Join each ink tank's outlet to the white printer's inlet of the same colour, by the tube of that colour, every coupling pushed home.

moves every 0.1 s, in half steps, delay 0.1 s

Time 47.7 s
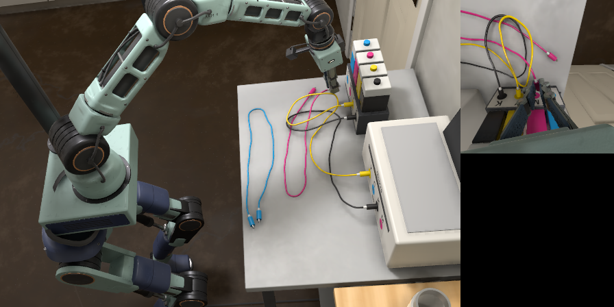C555 R539756477521598504481500598011e448656446

R514514501500526500500
R510504500500512500500
hold
hold
R500500500
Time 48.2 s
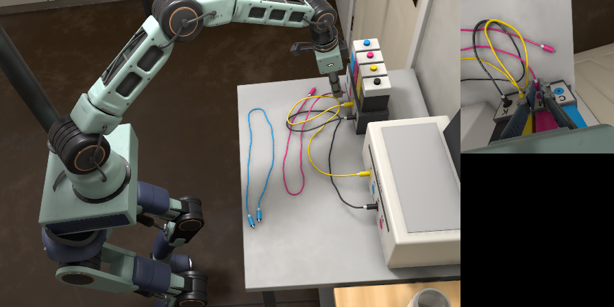C555 R542759476521598500498500600011e450659449

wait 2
R507500500500500493500
R513498502500500490500
R516498502500500493500
R519500501
R521502498500500497500
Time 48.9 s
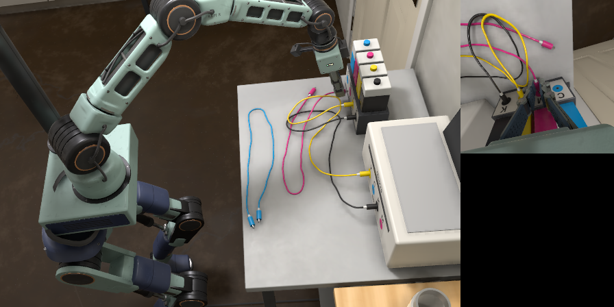C555 R545759476526597500498500600011e450660449

R521498498501500496500
R524496498500500493500
R528494496502500491500
R525494496
R528494496502500491500
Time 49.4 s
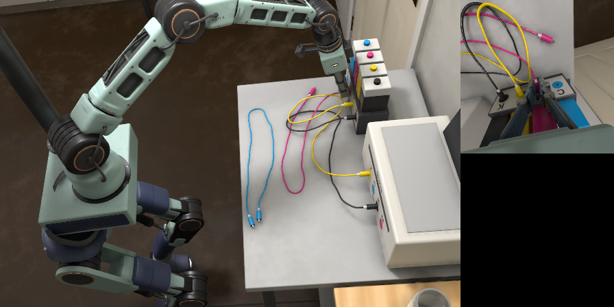C555 R547759476527596501498500600011e451661449

R530494497
hold
hold
R514498498499500494500
R500500500500500500500
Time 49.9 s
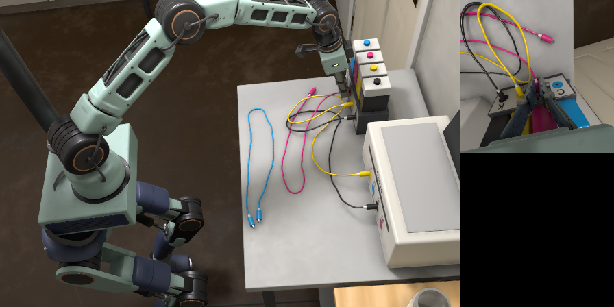C555 R547759476526596500498500600011e451661449

R497500500
hold
hold
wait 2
R496500499
hold
